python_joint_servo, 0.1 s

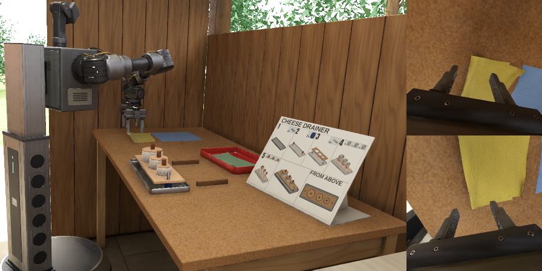R joints 100 4 -116 103 -64 4 -55, 460 -46 64, 0 0 -100, 89 -45 0, 64. L joints 99 12 -120 85 -63 12 46, 569 137 64, 0 0 -100, 89 -45 0, 66. Torso joints 713. Base. Camera -839 -1636 458, 75 63 -19, 65 -76 6
right.servo_j([1.740, 0.069, -2.016, 1.801, -1.110, 0.069, -0.966])
right.gripper.move(0.064)
left.servo_j([1.735, 0.213, -2.093, 1.476, -1.102, 0.202, 0.801])
left.gripper.move(0.066)
torso.move(0.713)
base.move(0.000, 0.000, 0.000)

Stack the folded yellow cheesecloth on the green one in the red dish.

right.servo_j([1.690, 0.051, -2.060, 1.789, -1.073, 0.015, -0.964])
right.gripper.move(0.070)
left.servo_j([1.680, 0.218, -2.106, 1.477, -1.072, 0.150, 0.802])
left.gripper.move(0.082)
